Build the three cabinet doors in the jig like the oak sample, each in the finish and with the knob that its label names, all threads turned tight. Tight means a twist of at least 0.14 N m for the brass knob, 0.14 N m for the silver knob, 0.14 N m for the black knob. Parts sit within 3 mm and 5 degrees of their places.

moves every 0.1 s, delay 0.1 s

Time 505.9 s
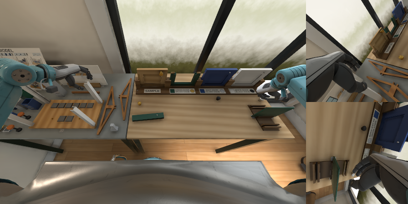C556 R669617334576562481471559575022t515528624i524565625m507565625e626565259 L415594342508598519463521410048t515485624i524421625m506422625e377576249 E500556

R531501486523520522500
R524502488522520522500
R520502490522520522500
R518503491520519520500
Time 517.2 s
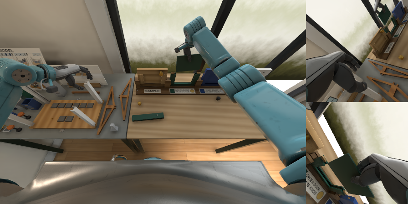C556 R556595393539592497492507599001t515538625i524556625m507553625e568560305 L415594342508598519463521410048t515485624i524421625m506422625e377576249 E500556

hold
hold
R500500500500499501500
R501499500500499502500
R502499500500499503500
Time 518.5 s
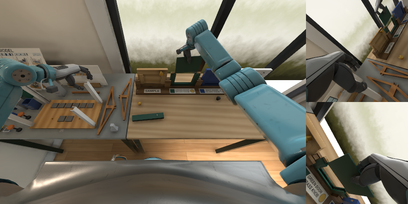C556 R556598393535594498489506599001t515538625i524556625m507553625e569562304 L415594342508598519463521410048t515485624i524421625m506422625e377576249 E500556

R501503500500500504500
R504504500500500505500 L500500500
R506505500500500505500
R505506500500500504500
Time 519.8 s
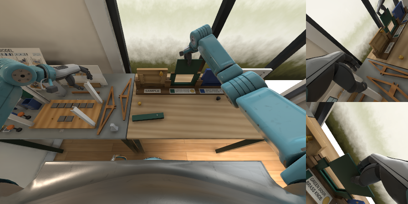C556 R558603393527596498489506599001t515538625i524556625m507553625e572564303 L415594342508598519463521410048t515485624i524421625m506422625e377576249 E500556

R500521500e497508497
R500524499e497509497
R499523500e496507496
R500523500
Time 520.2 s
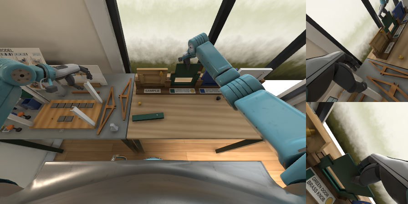C556 R558611393527596497489506599001t515538625i524556625m507553625e571567302 L415594342508598519463521410048t515485624i524421625m506422625e377576249 E500556

R500523500t501514495i499494498
R500522500
R500519500
R500515500
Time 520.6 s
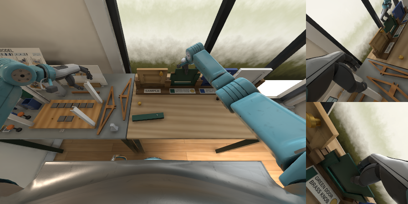C556 R558621393527596497489506599001t516538625i524556625m507553625e569569301 L415594342508598519463521410048t515485624i524421625m506422625e377576249 E500556

R500511500
R500508500501499500500
R500506500
R500504500
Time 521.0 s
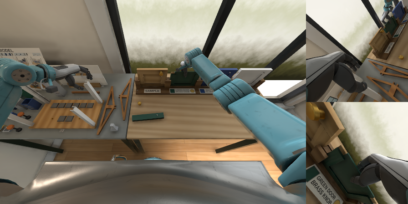C556 R558626393527596498489505599001t516538625i524556625m507553625e567570301 L415594342508598519463521410048t515485624i524421625m506422625e377576249 E500556

hold
hold
Rt500507498i499497499m499495497 L506505498499499499500
Rt500501500i500501500m500500501 L515511496498497497500
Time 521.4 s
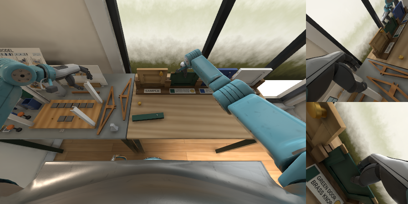C556 R558627393527596498488505599001t516538625i524556625m507553625e567570301 L415594342508598519463521409048t515485624i524421625m506422625e377576249 E500556

R500500500t500499500m500501500 L527520493497495495500
Rt500499500i500502500m500502500 L536528490496493494500
Rt500498499i500502500m500502499 L542533488495492492500
Rt500498500i500503500m500503500 L545534487495491491500
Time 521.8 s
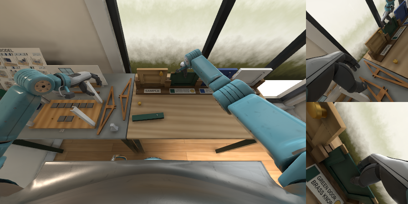C556 R558627393527596498488505599005t515536625i524557625m507555625e567570301 L428604338514598515472519406048t515485624i524421625m506422625e381583248 E500556

Rt500495499i500505500m500506500 L545535486494491492500
R500499500t500496500i500503500 L545535487494491492500
R500495500 L545536487495491491500
R500489499t500499500 L545536487495491491500
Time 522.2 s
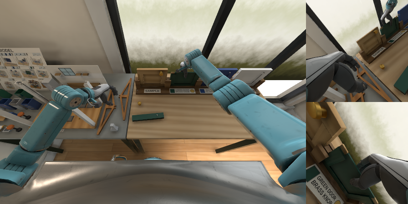C556 R558627393527596498488505599014t515532625i524561625m507560625e567570301 L447618333524596510487513402048t515485624i524421625m506422625e394596246 E500556

R501479498 L545535486494491492500
R502472496t500501500 L545535486494491492500
R506471490501499501500 L543534487495491492500
R510474481501497503500 L540531488495492493500
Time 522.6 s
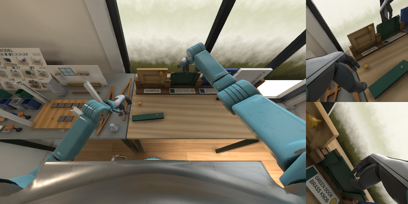C556 R558617392526596499488504599014t515532625i524561625m507561625e571570300 L467633327535593506501506400048t515485624i524421625m506422625e410607240 E500556

R517478469502495506500 L531524491496494494500
R522480461504494508500e554518467 L521516494498496496500
R527482454505493509500 L509508497
R529481449505492509500
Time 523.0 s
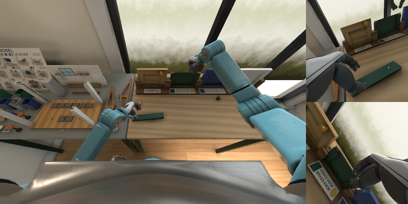C556 R565608379518598506481498598014t515533625i524561625m507561625e589577291 L479642323542591505510501400048t515485624i524421625m506422625e423612235 E500556

R530481447504491510500 L500500500
R531480447504491510500
R531481448505491510500
R528482452505492510500
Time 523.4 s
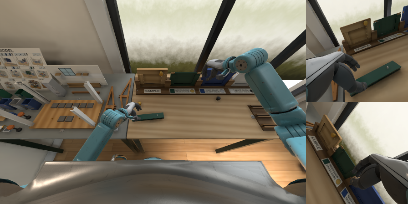C556 R578600357504599515469487594014t515533625i524561625m507561625e612580270 L479643323542591505510501400048t515485624i524421625m506422625e424612235 E500556

R521486463503494508500
R514490476502496505500
R507496489
hold
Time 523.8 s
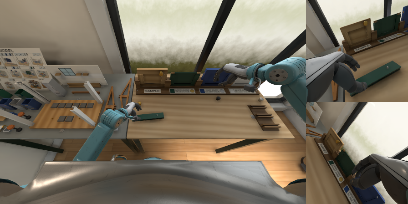C556 R585595344493598520463479591014t515533625i524561625m507561625e626572250 L479643323542591505510501400048t515485624i524421625m506422625e424612235 E500556

R500500500
hold
hold
L500505499
L500511499
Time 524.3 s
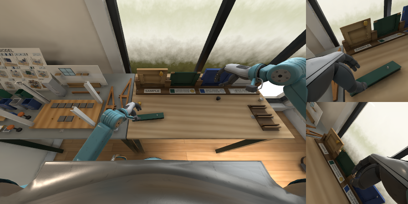C556 R585595343493598519464479591014t515533625i524561625m507561625e626572249 L479643323542591505510501400048t515485624i524421625m506422625e424612235 E500556

L500517500499499500500
L500521500
L500521500
L499518500500500499500t500497500i500503500m500503500
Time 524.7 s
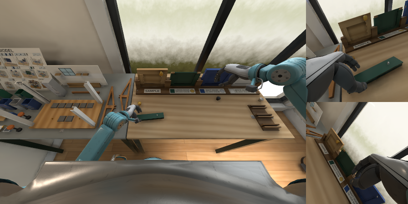C556 R585595343493598519464479591014t515533625i524561625m507561625e626572249 L479650323542591504511500401048t515485624i524421625m506422625e425612233 E500556

L499513500t500495500i500505500m500505500
L500508500
L500504500t500496500i500505500m500505500
L500501500t500497500i500504500m500505500
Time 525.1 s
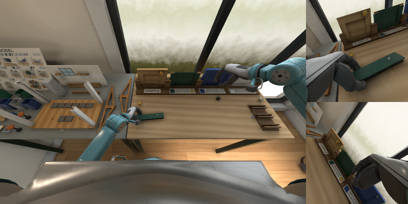C556 R585595343493598519464479591014t515533625i524561625m507561625e626572249 L479655323542590504511500401040t516481624i524426625m506426625e425612233 E500556

Lt500497500i500504500
Lt499500500i500504500m500505500
Li500499500m500501500
Lt501485497i499506499m500507498
Lt503468491i498513497m499513495
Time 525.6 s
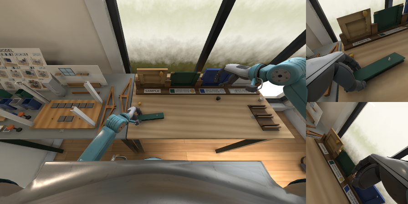C556 R585595343493598519464479591014t515533625i524561625m507561625e626572249 L479655323542591504511500401037t515481624i524429625m507430625e425612233 E500556

L500500500t504458484i498520494m499519492
L500495500t504461484
L500488500t503466487i498521494m499519493
L500477500t502472491i498518495m499516494
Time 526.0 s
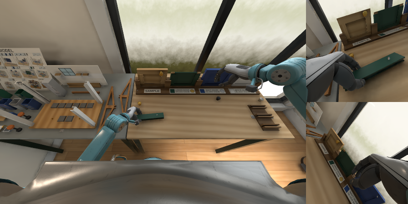C556 R585595343493598519464479591014t515533625i524561625m507561625e626572249 L479654323542591504511500401030t516475624i524430625m507430625e425612233 E500556

L500471500t502474491i498517495
L500474500t503469489i498518495m499517494
L500482500t504465486i498520494m499519493
L500491501t504461484i498522493m499521492
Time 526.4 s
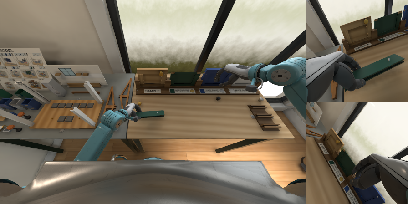C556 R585595343493598519464479591014t515533625i524561625m507561625e626572249 L479644323542591504511500401030t515475624i523430625m506431625e425612234 E500556

hold
L500499500
hold
hold
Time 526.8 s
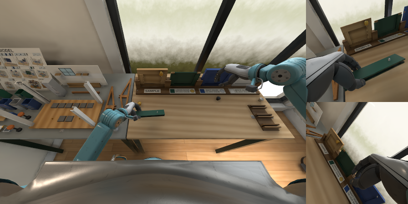C556 R585595343493598519464479591014t515533625i524561625m507561625e626572249 L479642323542591504511500401030t515475624i524430625m507431625e424612234 E500556

R493499503496501503500t500495500i499505500m500505500 L501492504502503502500
R483497506490503507500t500490500i499510500m500510500 L502482510504507504500
R468494511483507512500 L502467517508512507500
R456492514477509516500i500506500 L502454523511517509500
